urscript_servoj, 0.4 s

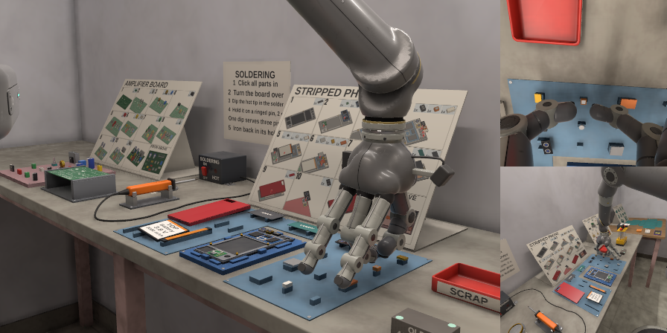R joints -23 62 -39 93 39 52 104, 642 -40 29, 0 1 -100, -92 -39 0, 16, tips 0 -21 158, 30 125 157, 0 18 160, -30 125 157. Torso joints 831. Base. Camera 204 -671 308, 35 92 -19, 94 -35 0
servoj([-0.4100, 1.0811, -0.6726, 1.6256, 0.6762, 0.9074, 1.8071])
rq_move(228)
set_thumb([0.000, -0.021, 0.158])
set_index([0.030, 0.125, 0.157])
set_middle([0.000, 0.018, 0.160])
set_ring([-0.030, 0.125, 0.157])
set_torso([0.831])
set_base([0.000, 0.000, 0.0000])

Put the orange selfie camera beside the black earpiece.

servoj([-0.4039, 1.1096, -0.6635, 1.6136, 0.6988, 0.8943, 1.8234])
rq_move(233)
set_thumb([0.000, -0.020, 0.158])
set_index([0.030, 0.123, 0.157])
set_middle([0.000, 0.016, 0.160])
set_ring([-0.030, 0.123, 0.159])
set_base([0.000, 0.000, 0.0002])
